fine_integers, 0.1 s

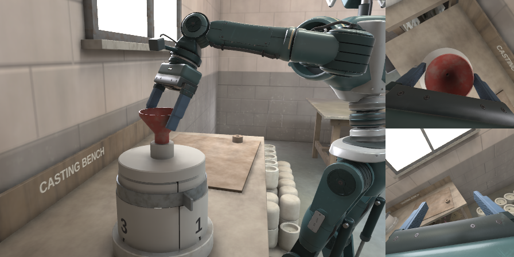R 278 -388 385, 82 52 -22, 48 -85 -20, 110. L 103 727 299, 5 46 -89, 99 -12 0, 110. Base. Camera -453 1074 434, 76 -60 -23, -62 -79 1
27834,-38842,38485,-21079,-3760,-15854,11000,10319,72737,29883,-20783,-18471,-5053,11000,0,0,0

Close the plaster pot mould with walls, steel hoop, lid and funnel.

27836,-38851,38488,-21079,-3763,-15854,11000,10354,72643,31034,-20784,-18471,-5055,11000,-8,2,0
